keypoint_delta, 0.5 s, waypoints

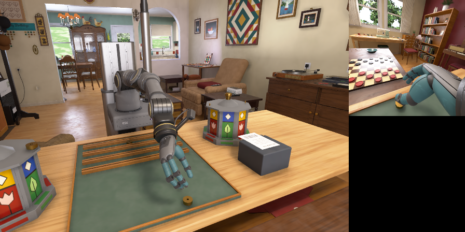R 23 300 421, 53 78 -32, -40 -10 -91, 36, tips 13 15 105, 20 63 105, 5 63 105. Base. Camera 381, -1 32 95, 100 2 0

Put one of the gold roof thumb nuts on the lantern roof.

R500535499502501504499500496t500499500i500499500m500500500 B500500500
